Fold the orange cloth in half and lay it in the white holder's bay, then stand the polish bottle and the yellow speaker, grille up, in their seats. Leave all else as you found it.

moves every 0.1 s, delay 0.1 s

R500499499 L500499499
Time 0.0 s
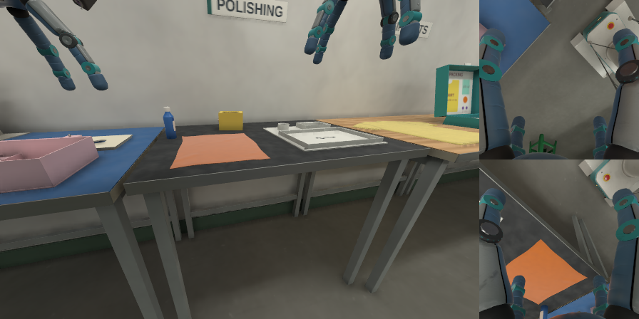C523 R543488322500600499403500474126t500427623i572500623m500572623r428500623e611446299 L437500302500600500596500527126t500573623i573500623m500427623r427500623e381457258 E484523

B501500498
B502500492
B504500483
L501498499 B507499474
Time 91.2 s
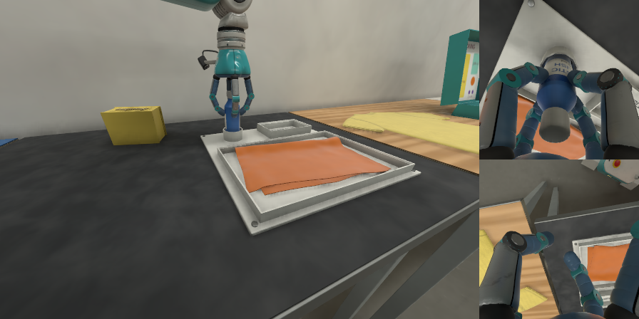C529 R597499286499600499417500556019t500484623i596500609m500516623r405500610e639451228 L496524353499600500481500598031t500521622i524500622m500477622r479500622e435465314 E512529

Li463497475m502536476r534496478
Li463497475m502536476r534496478
Lt500484492i474498486m502526487r524498488
Lt500496499i493499498m500507498r506499498
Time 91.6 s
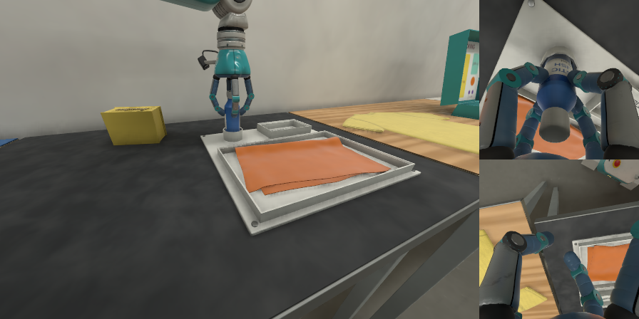C529 R597499286499600499417500556019t500484623i596500609m500516623r405500610e639451228 L496524353500600500481500598031t500521622i524500622m500476622r479500622e435465314 E512529

Lt500501500i501500500m500499500r499500500
Lt500502500i502500500m500498500r498500500
Lt500503500i503500500m500497500r497500500
Lt500505500i504500500m500495500r494500500
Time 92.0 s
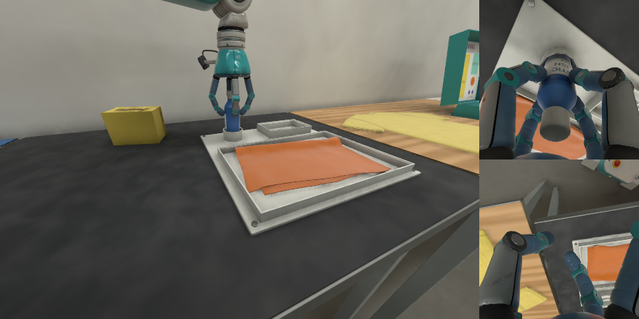C529 R597499286499600499417500556019t500484623i596500609m500516623r405500610e639451228 L496524353500600500481500598037t500524623i527500623m500474623r476500623e435465314 E512529

Lt500508500i507500500m500493500r490500500
L500499499t500507500i505500500m500495500r492500500
hold
hold
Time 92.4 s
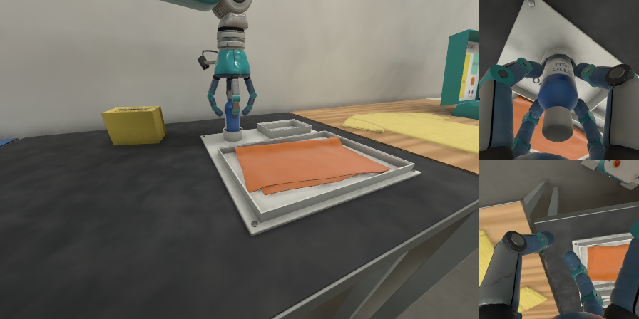C529 R597499286499600499417500556019t500484623i596500609m500516623r405500610e639451228 L496524353500600500481500598050t500532623i532500623m500468623r468500623e435465314 E512529

hold
hold
L500493499
L500486499
L500476499
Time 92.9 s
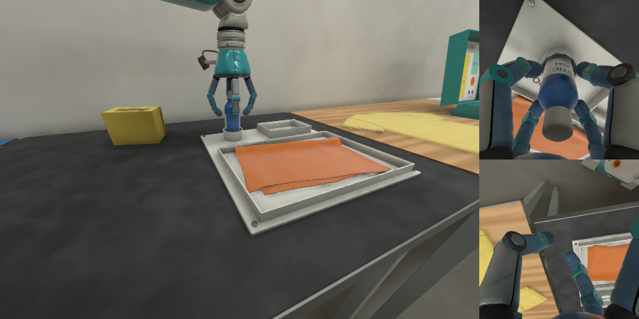C529 R597499286499600499417500556019t500484623i596500609m500516623r405500610e639451228 L496522353500600500481500598051t500532623i533500623m500468623r467500623e435464314 E512529

L499468499t500505500i505500500m500495500r495500500
L499464500t500514500i513500500m500487500r487500500
L497463500500501500500t500521500i521500500m500479500r479500500
L490470499500504500500t500524500i526500500m500474500r474500500
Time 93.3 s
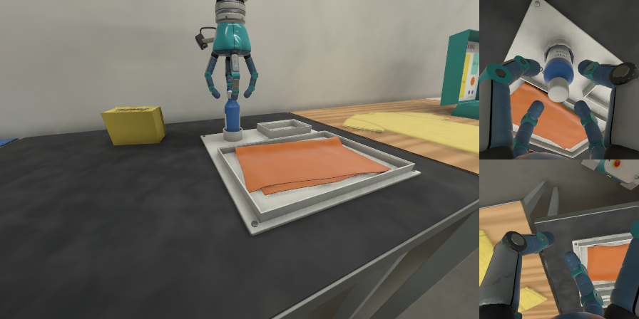C529 R597499286499600499417500556019t500484623i596500609m500516623r405500610e639451228 L496510353500600500481500598067t500541623i540500623m500461623r460500623e435457313 E512529

L481478500500507500500t500526500i528500500m500472500r472500500
L472487500500510500500t500520500i522500499m500478499r479500499
L465494500500513500500i513500499m500487499
L462498500500514500500t500505500
